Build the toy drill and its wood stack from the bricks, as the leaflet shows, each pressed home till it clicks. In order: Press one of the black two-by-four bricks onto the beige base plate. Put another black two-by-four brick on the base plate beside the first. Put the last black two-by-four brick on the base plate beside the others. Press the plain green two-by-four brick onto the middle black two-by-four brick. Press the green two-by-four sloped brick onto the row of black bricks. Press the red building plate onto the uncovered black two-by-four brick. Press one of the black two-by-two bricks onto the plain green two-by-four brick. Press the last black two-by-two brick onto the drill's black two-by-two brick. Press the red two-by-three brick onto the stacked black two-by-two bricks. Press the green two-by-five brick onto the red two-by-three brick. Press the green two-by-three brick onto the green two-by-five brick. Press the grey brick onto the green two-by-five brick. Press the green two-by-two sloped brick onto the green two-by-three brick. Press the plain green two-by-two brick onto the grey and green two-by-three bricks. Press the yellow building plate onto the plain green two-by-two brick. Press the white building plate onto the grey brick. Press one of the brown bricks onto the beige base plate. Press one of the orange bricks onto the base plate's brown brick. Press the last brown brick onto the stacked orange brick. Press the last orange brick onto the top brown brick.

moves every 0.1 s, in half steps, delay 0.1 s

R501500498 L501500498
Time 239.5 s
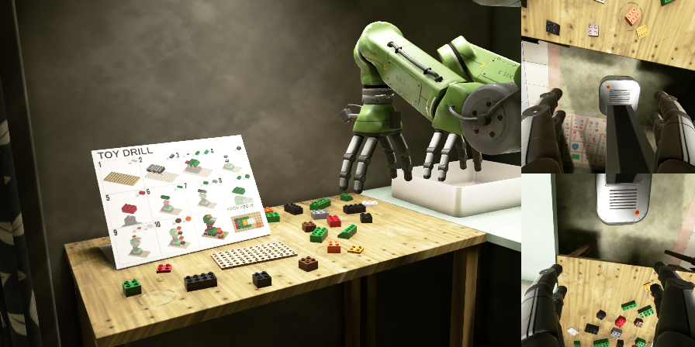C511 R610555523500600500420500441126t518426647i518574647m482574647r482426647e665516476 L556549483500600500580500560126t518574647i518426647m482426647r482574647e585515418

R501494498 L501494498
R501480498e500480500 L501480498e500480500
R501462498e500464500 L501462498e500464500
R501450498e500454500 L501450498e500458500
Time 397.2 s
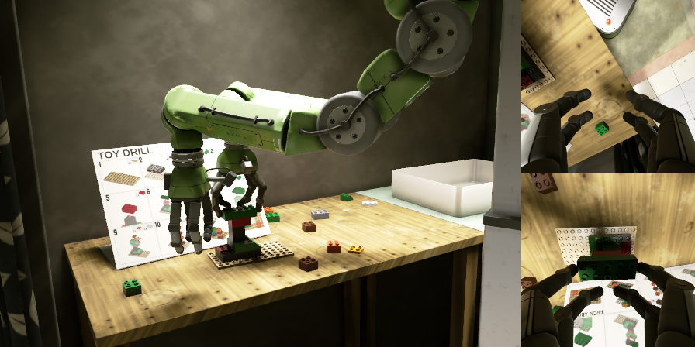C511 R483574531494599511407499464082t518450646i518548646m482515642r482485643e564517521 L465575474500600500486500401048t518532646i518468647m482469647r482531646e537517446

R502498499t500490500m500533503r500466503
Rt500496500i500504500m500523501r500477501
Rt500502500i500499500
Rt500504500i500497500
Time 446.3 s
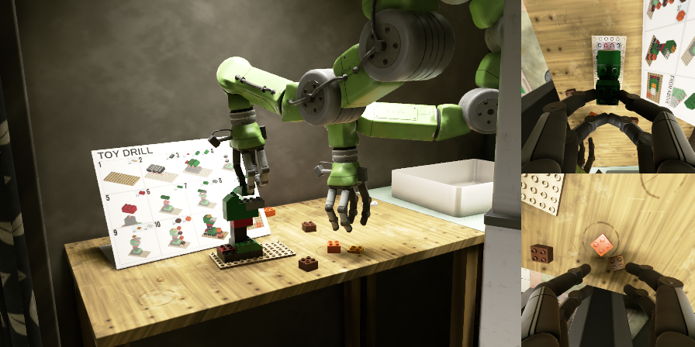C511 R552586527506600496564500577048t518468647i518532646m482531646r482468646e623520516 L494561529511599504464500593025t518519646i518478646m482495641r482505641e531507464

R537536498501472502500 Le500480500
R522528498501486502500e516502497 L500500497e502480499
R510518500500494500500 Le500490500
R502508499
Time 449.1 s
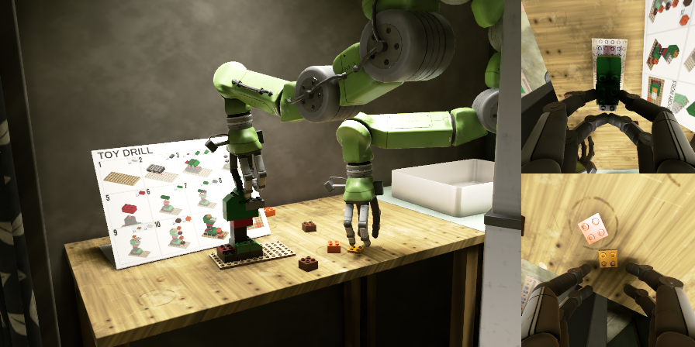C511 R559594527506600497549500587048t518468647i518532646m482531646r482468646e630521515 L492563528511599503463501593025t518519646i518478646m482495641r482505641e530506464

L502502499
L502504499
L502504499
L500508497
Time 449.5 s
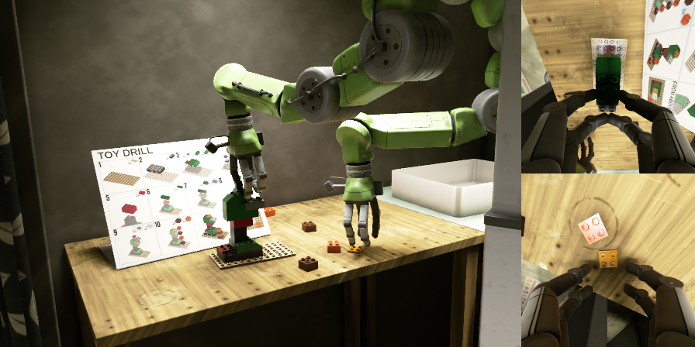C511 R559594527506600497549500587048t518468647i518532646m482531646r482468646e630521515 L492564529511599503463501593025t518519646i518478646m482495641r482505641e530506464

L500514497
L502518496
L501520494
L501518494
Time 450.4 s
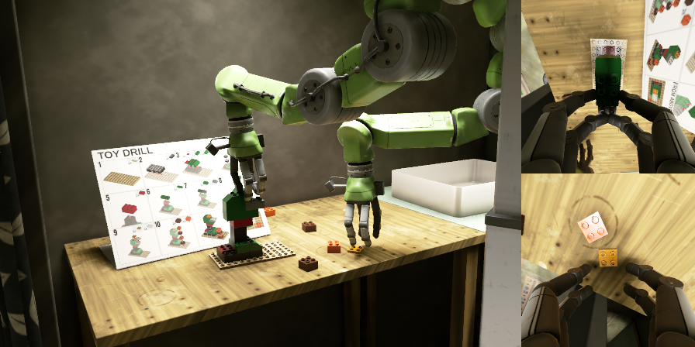C511 R559594527506600497549500587048t518468647i518532646m482531646r482468646e630521515 L492565529510599504463500593025t518519646i518478646m482495641r482505641e531507464

L500500497
hold
hold
hold
L503498497t500486495i500520493m500510495r500490495
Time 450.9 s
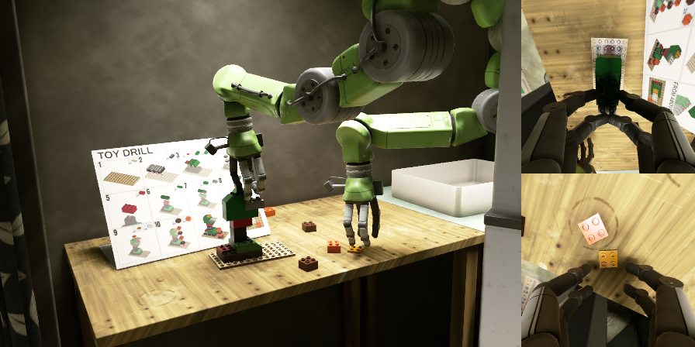C511 R559594527506600497549500587048t518468647i518532646m482531646r482468646e630521515 L492565529511599503463501593025t518519646i518478646m482495641r482505641e530507464

L502496499t500499500i500501500m500501500r500499500
Lt500501500i500499500m500499500r500501500
Lt500501500i500499500m500499500r500501500
Lt500502499i500499499m500499499r500501499
Lt500502500i500499500m500498500r500502500
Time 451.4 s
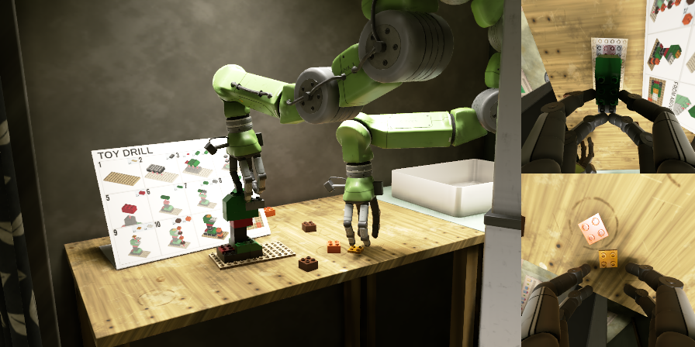C511 R559594527506600497549500587048t518468647i518532646m482531646r482468646e630521515 L492564529511599503463501593030t518521647i518476647m482493642r482507642e530506464

Lt500508500i500492500m500485503r500515503
Lt500510500i500490500m500479504r500520504
Lt500507500i500493499m500480503r500519503
Lt500503500i500498500m500487502r500512502
L500496497i500501500r500507501
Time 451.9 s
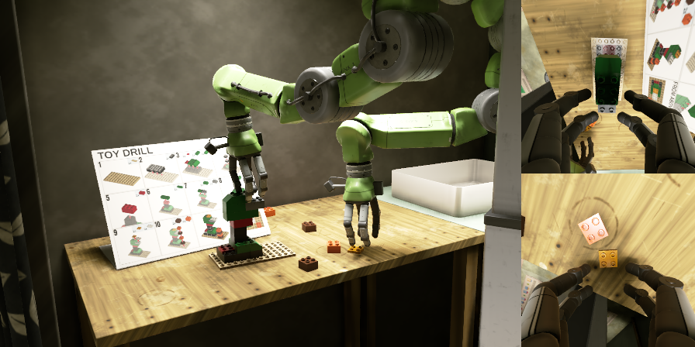C511 R559594527506600497549500587048t518468647i518532646m482531646r482468646e630521515 L492564529511599503463501593046t518530646i518468647m482478645r482522645e530506464

L500488497
L499476496
L494462487m500499500
L483454473498498501500
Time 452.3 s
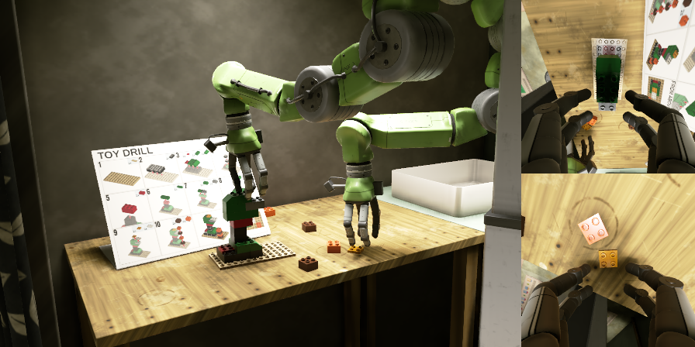C511 R559594527506600497549500587048t518468647i518532646m482531646r482468646e630521515 L491562528511599504463501593048t518531646i518468647m482469647r482531646e530505464

L468470451498496501500
L455492431498494504500
L449508415498492504500
L450516409497492505500
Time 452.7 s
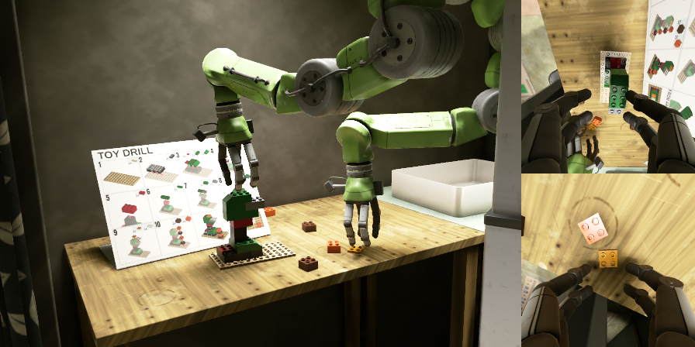C511 R559594527506600496549500587048t518468647i518532646m482531646r482468646e630521515 L485556519510599503460501592048t518531646i518468647m482468647r482532646e530503460

L453526407497492505500
L457532409498492507500
L463540409498490507500
L467544411495492507500e516512472
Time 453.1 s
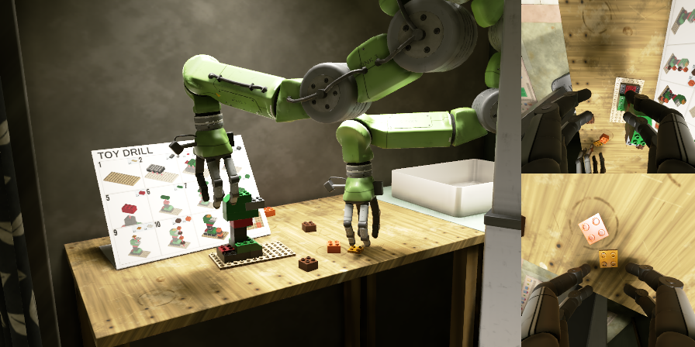C511 R559594527506600497549500587048t518468647i518532646m482531646r482468646e630521515 L475560502507600503455501589048t518531646i518468647m482468647r482532646e532506452

L472544417495494507500e514512479
L475540428497494505500e512512483
L481534441498494504500e508510488
L485524453498496504500
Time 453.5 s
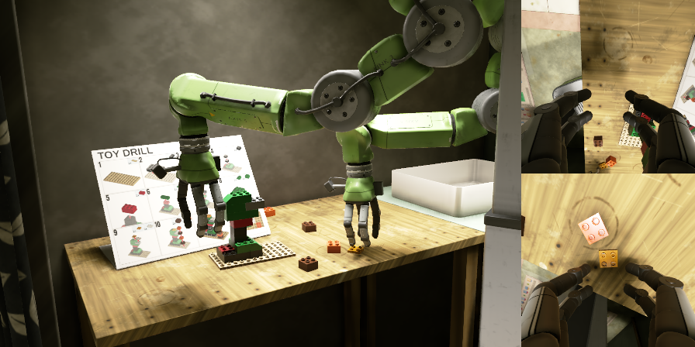C511 R559594527506600497549500587048t518468647i518532646m482531646r482468646e630521515 L467570482502600501450500586048t518531646i518468647m482468647r482532646e535508447

L492516468
L495510481
L498504491
L500500497498500501500
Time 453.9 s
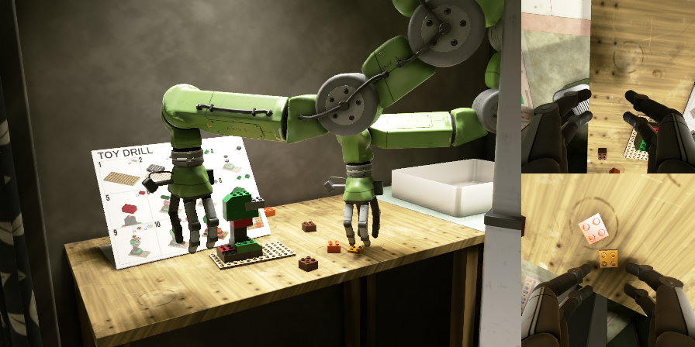C511 R559594527506600497549500587048t518468647i518532646m482531646r482468646e630521515 L465574474501600500448500585048t518531646i518468647m482468647r482532646e536510446

hold
hold
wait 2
Rt501498500i500502501m500503501r500498501
Rt501488503i500512503m500513503r500488503
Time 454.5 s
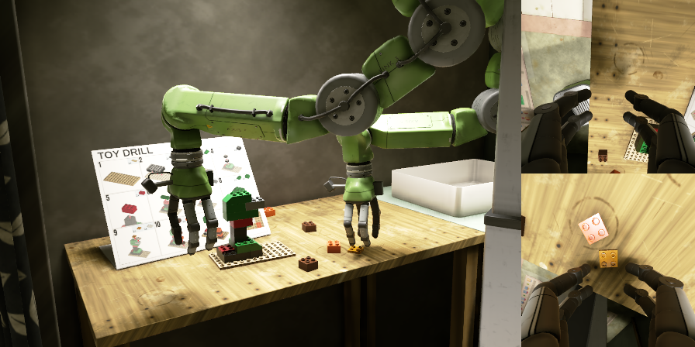C511 R559594527506600497549500587048t518468647i518533646m482531646r482468646e630521515 L464574474500600500448500585048t518531646i518468647m482468647r482532646e536510446

Rt500473503i500526503m500527503r500474503
Rt500467501i500535500m500532501r500468501
Rt500471497i500530497m500530497r500470497
Rt500484497
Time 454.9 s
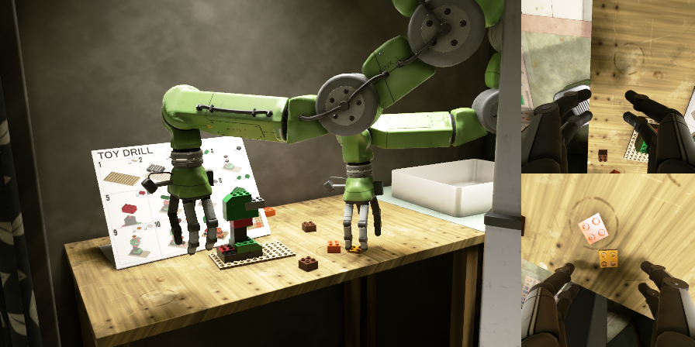C511 R559594527506600497549500587098t518443650i518556650m482556650r482445650e630521515 L464574474500600500448500585048t518531646i518468647m482468647r482532646e536510446

Rt500492498
Rt500497499
Rt500499499
Rt500509500i500494500m500494500r500506500
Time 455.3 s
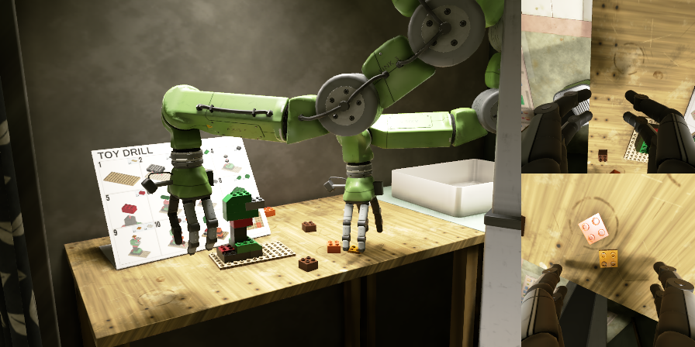C511 R559594527506600497549500587126t518426647i518574647m482573647r482427646e630521515 L464574474500600500448500585048t518531646i518468647m482468647r482532646e536510446

Rt500513500i500489500m500488500r500512500
Rt500512500i500488500m500488500r500512500
Rt500508500i500489500m500489500r500511500
Rt500505500i500489500m500489500r500511500
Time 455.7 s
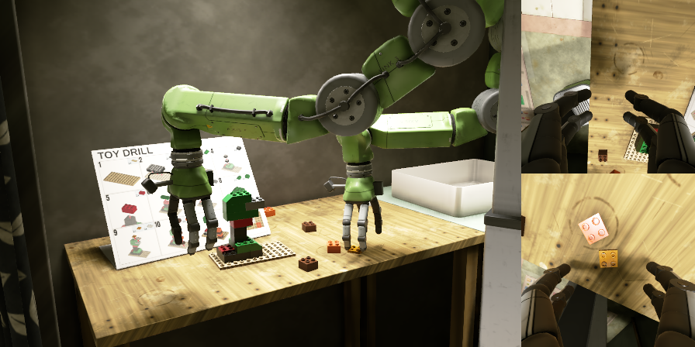C511 R559594527506600497549500587107t518439647i518562647m482561647r482439647e630521515 L464574474500600500448500585048t518531646i518468647m482468647r482532646e536510446

Rt500504500i500489500m500489500r500512500
Rt500505500i500489500m500489500r500511500
Rt500507500i500489498m500489497r500512496
Rt500508499i500489493m500488492r500512491
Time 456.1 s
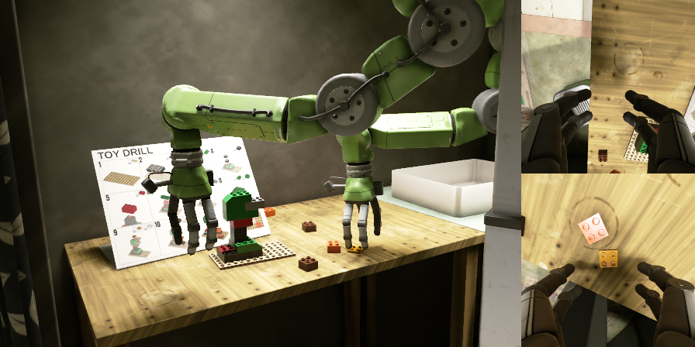C511 R559594527506600497549500587087t518445647i518549647m482548647r482452647e630521515 L464574474500600500448500585048t518531646i518468647m482468647r482532646e536510446

Rt500508500i500488488m500487487r500513486
Rt500509497i500488486m500488487r500511488
Rt500509493i500489490m500490491r500510492
Rt500509490i500489495m500490496r500510497
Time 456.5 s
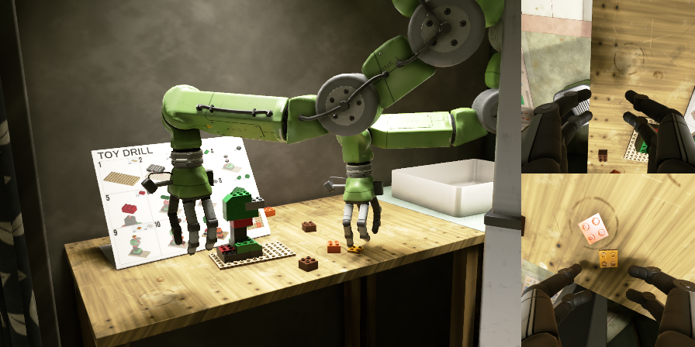C511 R559594527506600497549500587060t518457645i518532633m482531633r482469632e630521515 L464574474500600500448500585048t518531646i518468647m482468647r482532646e536510446

Rt500511487i500490499m500491499r500506499
Rt500511491i500495500m500495500r500505500
Rt500509494i500495500m500495500r500505500
Rt500507498i500496500m500496500r500505500
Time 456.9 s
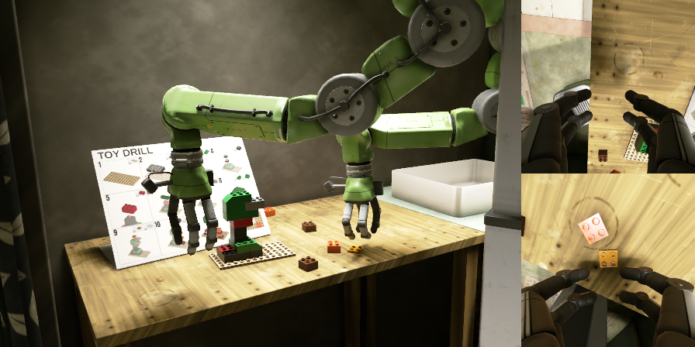C511 R559594527506600497549500587036t518471632i518523631m482522631r482477631e630521515 L464574474500600500448500585048t518531646i518468647m482468647r482532646e536510446

Rt500505499
Rt500506500
Rt500503500i500498499m500498499r500502499
Rt500506498i500492496m500492496r500508496
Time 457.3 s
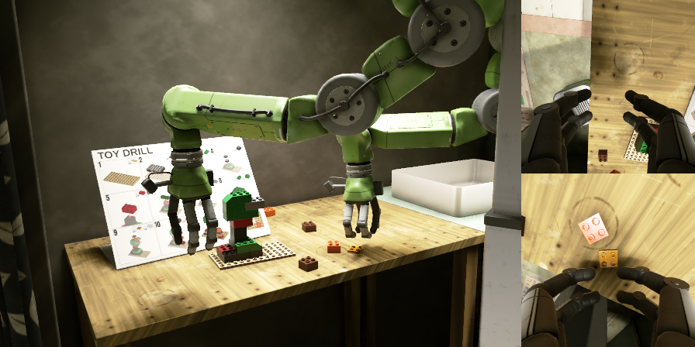C511 R559594527506600497549500587025t518478631i518519631m482519631r482481631e630521515 L464574474500600500448500585048t518531646i518468647m482468647r482532646e536510446

Rt500503500i500499500m500500501r500500501
Rt500503499i500496499m500496499r500504499
R502500499t500500501i500504502m500504502r500496502
R502502499
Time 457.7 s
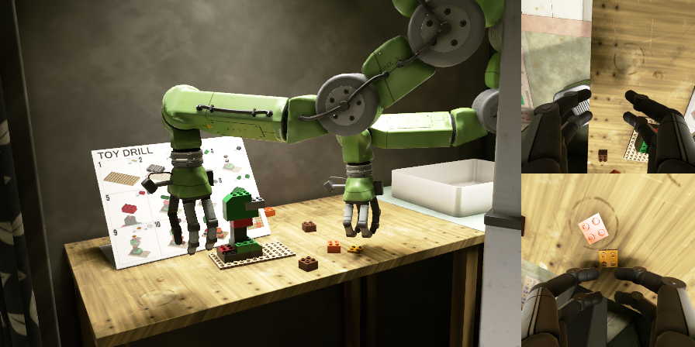C511 R559594527506600497549500587017t518482630i518515629m482515630r482485630e630521515 L464574474500600500448500585048t518531646i518468647m482468647r482532646e536510446

hold
R500504500
R500506500
R501506502
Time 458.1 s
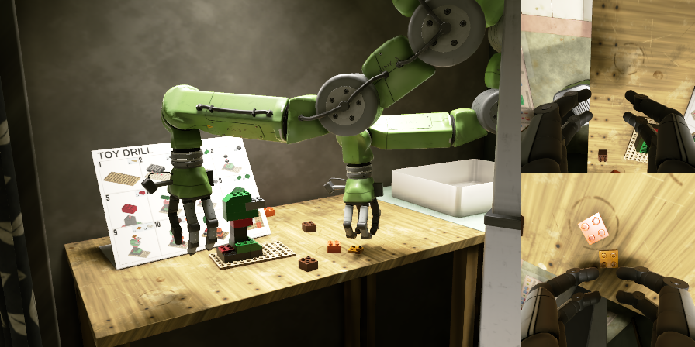C511 R559595527506600497549500587021t518482630i518518631m482518631r482482631e630521515 L464574474500600500448500585048t518531646i518468647m482468647r482532646e536510446

R501506502
R500506500
R502508499
R503508500500498500500
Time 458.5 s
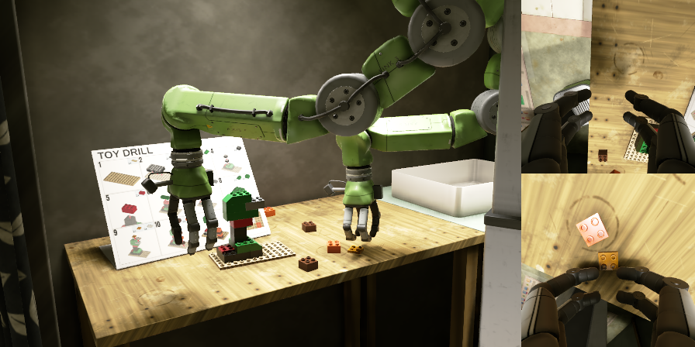C511 R559597527506600497549500587021t518481630i518518631m482518631r482482631e629521515 L464574474500600500448500585048t518531646i518468647m482468647r482532646e536510446

R503508500
R501508502
R500510500
R500508500
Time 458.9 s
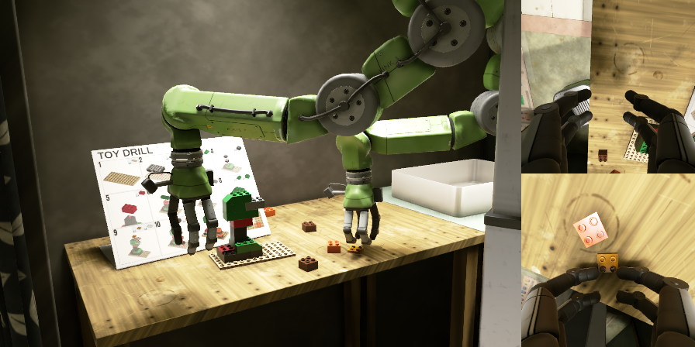C511 R559599528506600497549500587021t518481630i518518631m482518631r482482631e629522515 L464574474500600500448500585048t518531646i518468647m482468647r482532646e536510446

R502506499
R501506502
R501506502
R500506500501498502500
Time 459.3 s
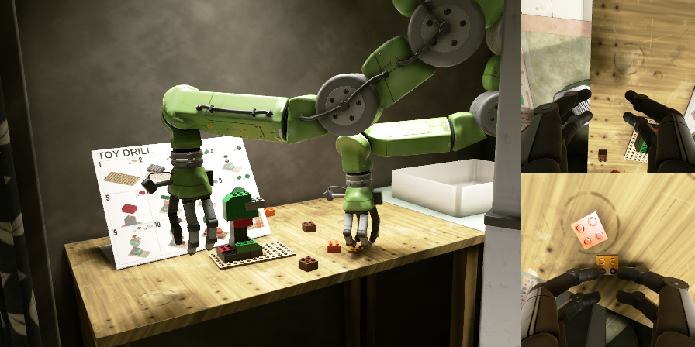C511 R559600528506600497549500587021t518481630i518518631m482518631r482482631e629522515 L464574474500600500448500585048t518531646i518468647m482468647r482532646e536510446

R502506499
hold
hold
R502502499
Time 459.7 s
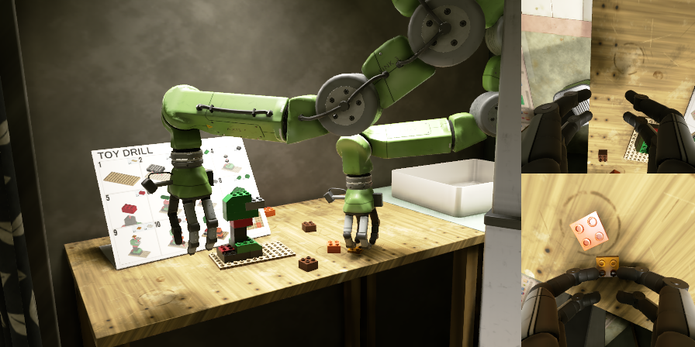C511 R559601528506600497548500588021t518481630i518518631m482518631r482482631e629522515 L464574474500600500448500585048t518531646i518468647m482468647r482532646e536510446

R502504499
R502506499
R501506502
R501506502
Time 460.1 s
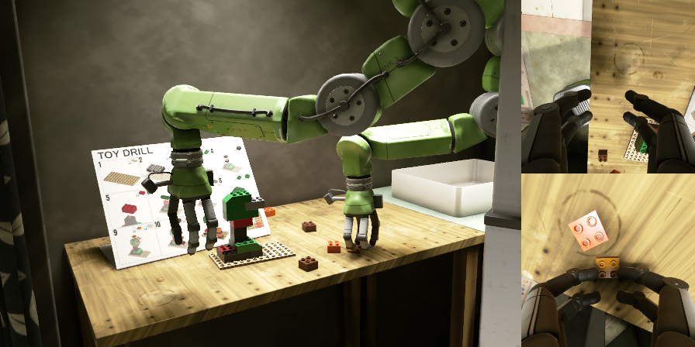C511 R559602528506600497548500588021t518481630i518518631m482518631r482482631e629523515 L464574474500600500448500585048t518531646i518468647m482468647r482532646e536510446

R502506499
R502504499
hold
hold
hold
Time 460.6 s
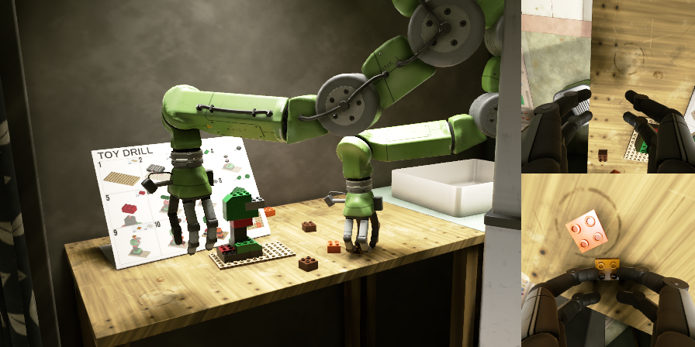C511 R559603528506600497548500588021t518481630i518518631m482518631r482482631e629523515 L464574474500600500448500585048t518531646i518468647m482468647r482532646e536510446

R502504499t500506500i500495500m500495500r500505500
R502506499
R502504499m500495500r500505500
Rt500499500i500499500m500495500r500505500
Rm500495500r500505500
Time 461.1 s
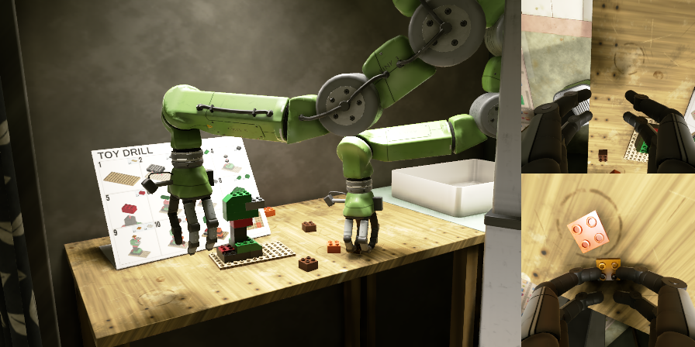C511 R558603528505600497548500588017t518485631i518517631m482514631r482486631e629523515 L465574474500600500448500585048t518531646i518468647m482468647r482532646e536510446

R503504500m500495500r500505500 L501500502
Rm500495500r500505500
Ri500500501m500495500r500505500
Rt500501500i500499500m500499499r500501499
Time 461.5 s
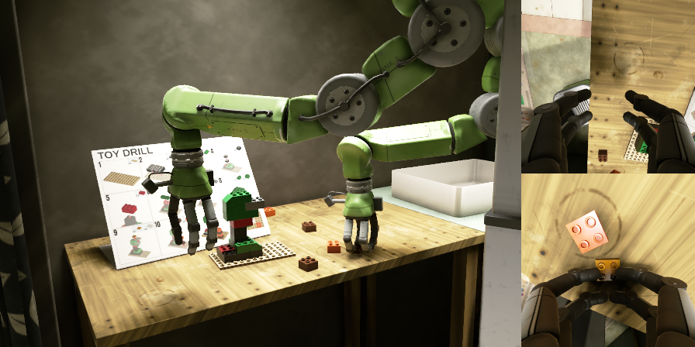C511 R559604528505600497548500588017t518484630i518517630m482508631r482492631e629523515 L465575474500600500448500585048t518531646i518468647m482468647r482532646e536510446

Rt500503499i500496498m500497497r500503497
Rt500505498i500492497m500494495r500506495
Rt500506498m500493496
Ri500490497r500507497
Ri500490496
R503502500
R502494499
R499480498
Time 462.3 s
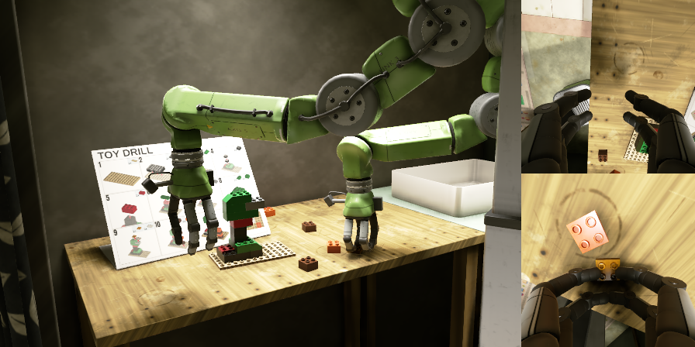C511 R559603528505600497548500588017t518484631i518517631m482506629r482494629e629523515 L465575474500600500448500585048t518531646i518468647m482468647r482532646e536510446

R490460498499502498500i500492496r500505497
R478444492499506498500t500504498i500495498m500497499r500503499
R455440485500512500500r500502499
R432440480500516500500i500494497m500497498r500503498
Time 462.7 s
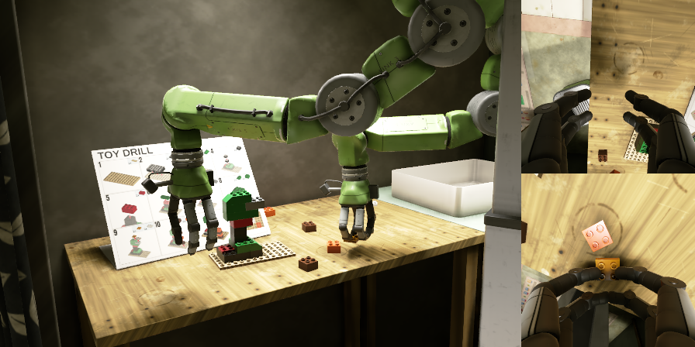C511 R556596527506600497550500587016t518484631i518516631m482506630r482494630e627522515 L464575474500600500448500585048t518531646i518468647m482468647r482532646e536510446

R418444479500520500500i500495497m500497498r500502498
R412448481500524500500i500495498r500502499
R412448484499526498500m500498499
R415444487497526500500
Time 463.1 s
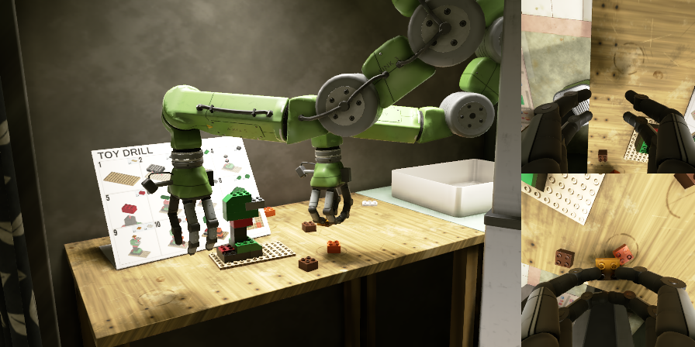C511 R537583522505600496564500577016t518484631i518517631m482506630r482494630e613522518 L464575474500600500448500585048t518531646i518468647m482468647r482532646e536510446

R417440490498528501500t500503498
R420440490500528500500
R420440490500528500500
R417440493500528503500
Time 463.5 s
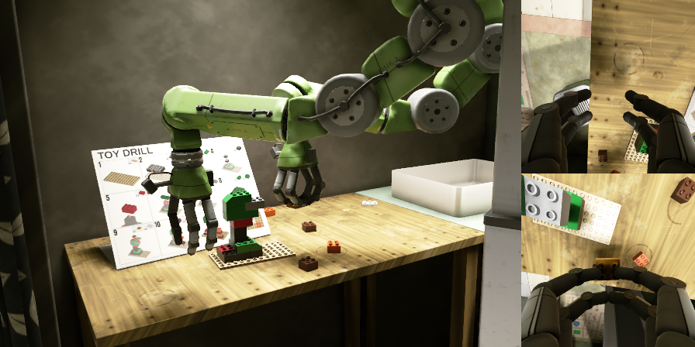C511 R521572520505600495576500564016t518484631i518517631m482506630r482493630e595519520 L464575474500600500448500585048t518531646i518468647m482468647r482532646e536510446

R416442498500528503500
R417448503500526500500
R423460506500522500500
R431472510500518503500
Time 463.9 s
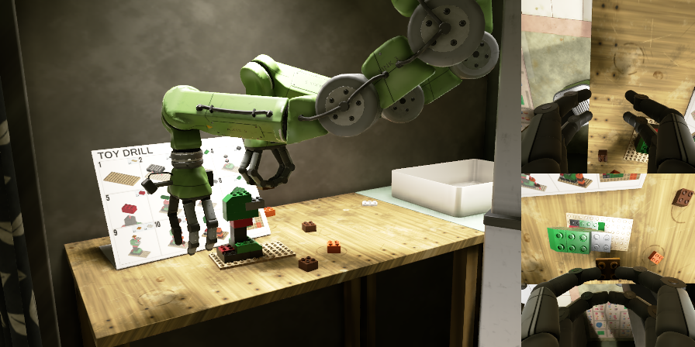C511 R500559520503600494589500546016t518484631i518517631m482506630r482493630e576513520 L464575474500600500448500585048t518531646i518468647m482468647r482532646e536510446

R448494511501514502500t500504498i500494497m500497498r500503498
R463512509501510502500i500493497m500496498r500504498
R483518504t500505497i500492496m500495497r500505497
R497516503m500494497r500506497
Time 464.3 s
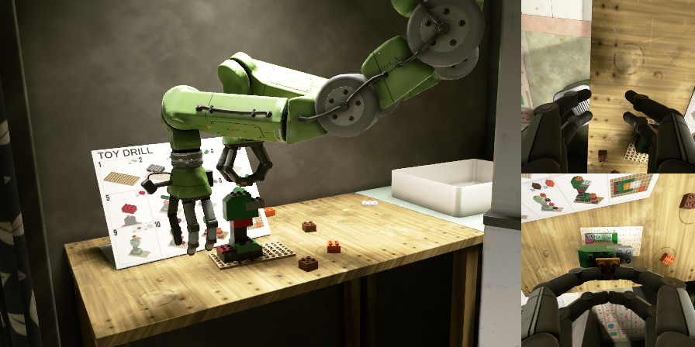C511 R490558522503600494593499537016t518484631i518517631m482506630r482494630e564509521 L464575474500600500448500585048t518531646i518468647m482468647r482532646e536510446

Rm500495497r500505497
Rt500503498i500495497m500498499r500502499
hold
R503500500
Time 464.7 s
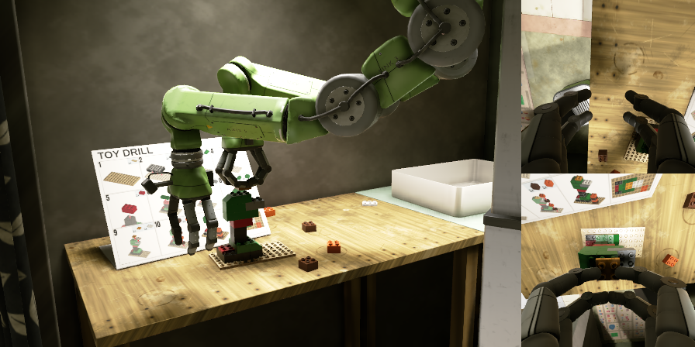C511 R489560522502600494593500537016t518484631i518517631m482506630r482494630e564510521 L464575474500600500448500585048t518531646i518468647m482468647r482532646e536510446

Ri500495498
hold
hold
hold
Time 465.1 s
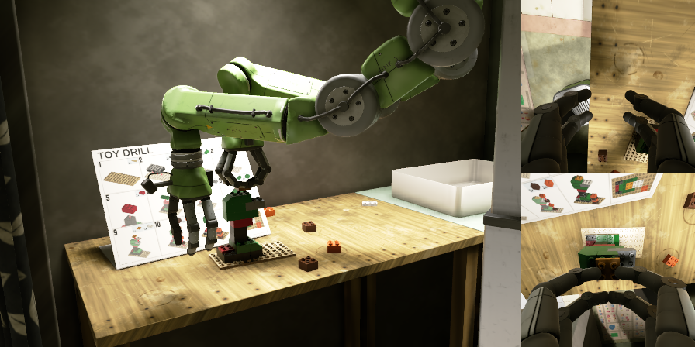C511 R489561522502600494593500537017t518484631i518517631m482506630r482494630e564510521 L464575474500600500448500585048t518531646i518468647m482468647r482532646e536510446

hold
R506496501
hold
R503498500
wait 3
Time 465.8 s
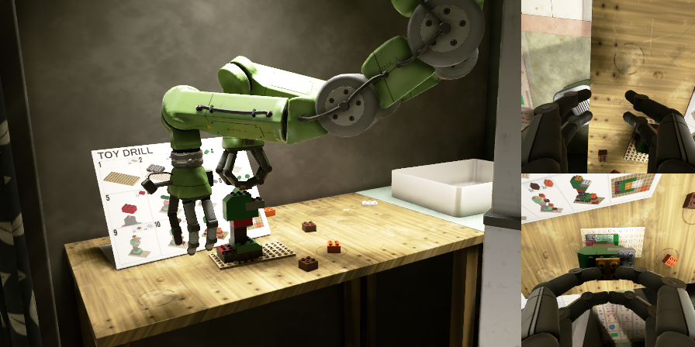C511 R489560522502600494593500537017t518484631i518517631m482506630r482494630e564510521 L464575474500600500448500585048t518531646i518468647m482468647r482532646e536510446

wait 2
R501500502
R501504502
R501504502
R501504502
R501504502
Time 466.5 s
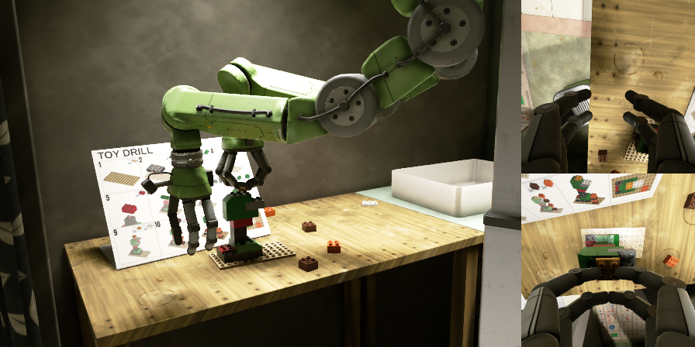C511 R489561522502600494593500537017t518484631i518517631m482506630r482494630e564510521 L464575474500600500448500585048t518531646i518468647m482468647r482532646e536510446

R503504500
hold
R504502499
R503504500
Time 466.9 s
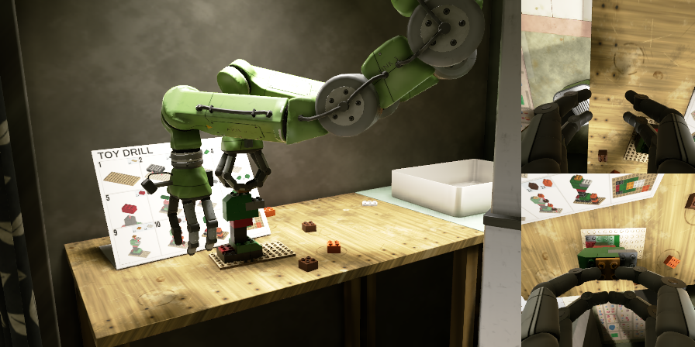C511 R489562522502600494593500537017t518484631i518517631m482506630r482494630e564510521 L464575474500600500448500585048t518531646i518468647m482468647r482532646e536510446

R503504500
R503502500
R503506500
R503510500t500504498i500494497m500496498r500504498
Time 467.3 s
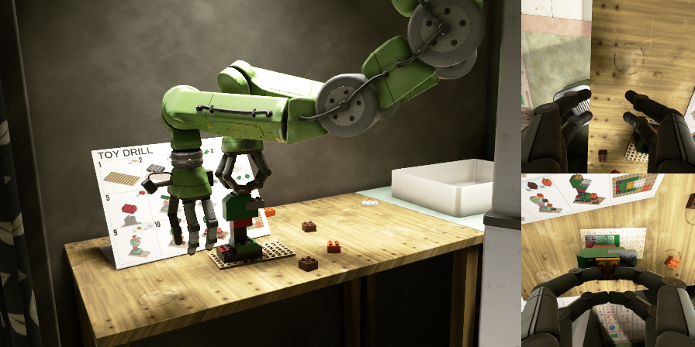C511 R489563522502600494593500537017t518484630i518517631m482506630r482494630e564511521 L464575474500600500448500585048t518531646i518468647m482468647r482532646e536510446

R504514499i500493497
R504518499t500505499i500492497m500495497r500505497
R504520499i500491497m500494497r500506497
R504520499t500506498i500490496m500493496r500507496
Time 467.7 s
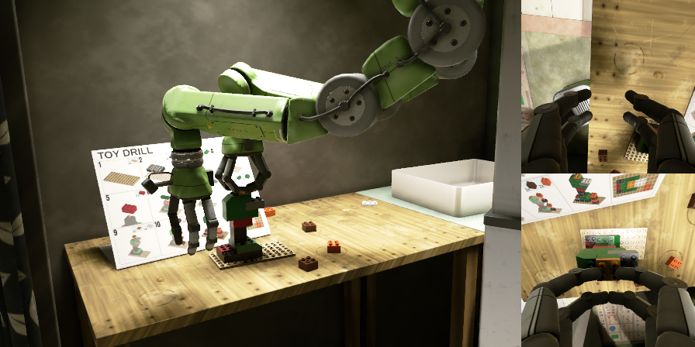C511 R489564522501600494593501537017t518484630i518517630m482506630r482494630e564511521 L464575474500600500448500585048t518531646i518468647m482468647r482532646e536510446

R506520501i500490497
hold
R506518501
R506510501
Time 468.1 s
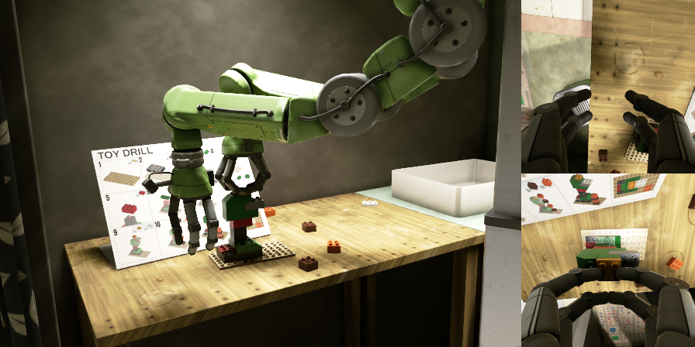C511 R489564522501600495593501537017t518485629i518518629m482506629r482494629e564511521 L465575474500600500448500585048t518531646i518468647m482468647r482532646e536510446

R506502501
R506500501
hold
hold
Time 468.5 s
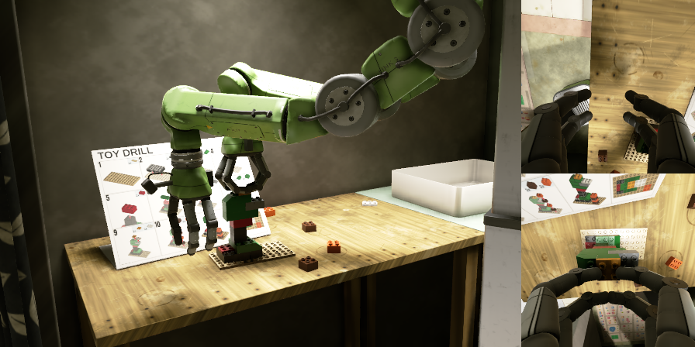C511 R489564522502600495593500537017t518485630i518518630m482506629r482494629e564511521 L464575474500600500448500585048t518531646i518468647m482468647r482532646e536510446

R503500500t500504498i500492497m500495497r500505497
R503498500t500502499i500497499m500498499r500502499
Rt500499500i500501500m500501500r500499500
Ri500502500
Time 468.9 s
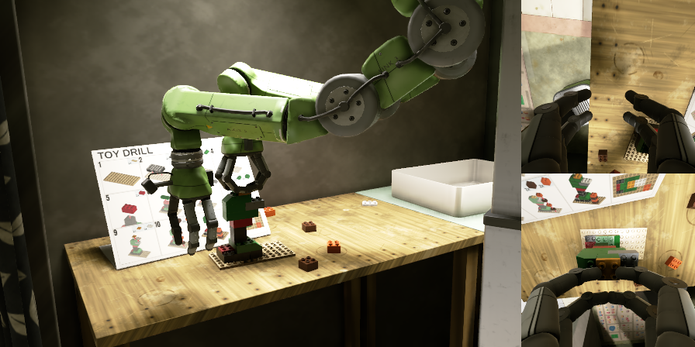C511 R489564522502600494593500537017t518485630i518517630m482506630r482494630e564511521 L464575474500600500448500585048t518531646i518468647m482468647r482532646e536510446

Rt500498500i500503500m500502500r500498500
R503498500t500497500i500503500m500502500r500498500
Rt500494500i500506500m500507500r500493500
Rt500493501i500508500m500514500r500486500
Rt500496500i500506500
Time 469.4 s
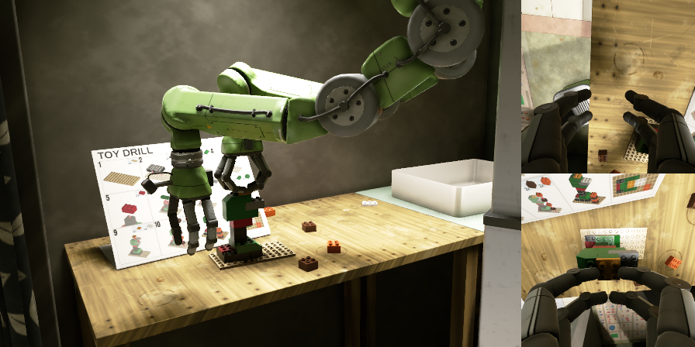C511 R489563522502600494593500537024t518481630i518521630m482510630r482490630e564511521 L464575474500600500448500585048t518531646i518468647m482468647r482532646e536510446

Ri500502500m500509501r500491501
Ri500498500
R503496500i500497500
R505488503501502502500
